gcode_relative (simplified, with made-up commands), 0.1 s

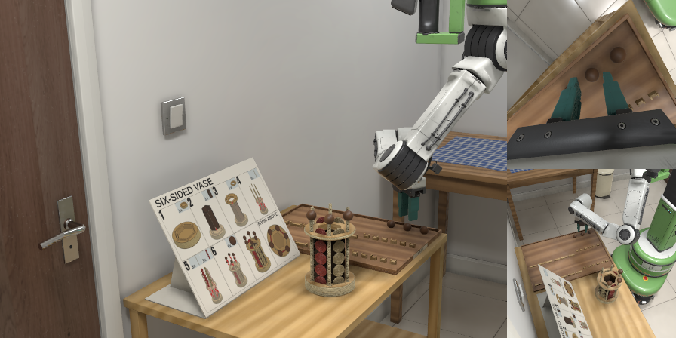R 564 -115 58, 0 0 -100, -81 59 0, 35. Base. Camera 29 1780 774, 47 -84 -28, -88 -48 -3

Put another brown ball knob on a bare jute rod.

G91 G1 X0.0 Y0.1 Z-1.9
